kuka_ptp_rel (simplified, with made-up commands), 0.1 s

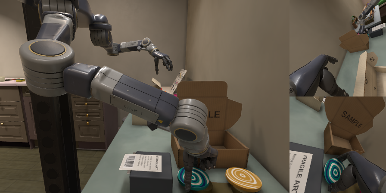R joints 61 58 -93 50 106 -58 -84, 514 -347 35, 0 0 -100, 51 86 0, 83, tips 15 -1 125, 24 98 127, 6 96 125, -10 40 63, -21 39 57. L joints 88 80 -90 109 107 -47 -38, 450 255 303, 21 -15 -97, -64 73 -25, 96, tips 15 12 123, 23 -105 125, 6 -106 126, -10 -40 66, -22 -39 60. Torso joints 684. Base. Camera 402 -763 357, -7 98 -21, 100 7 -1

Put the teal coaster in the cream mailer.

R: PTP_REL {A1 0.04, A2 0.01, A3 -0.04, A4 0.12, A5 -0.04, A6 0.04, A7 0.08}
R: GRIP(67.8)
R: SET_little({little_x -0.3, little_y 0.5, little_z -1.1})
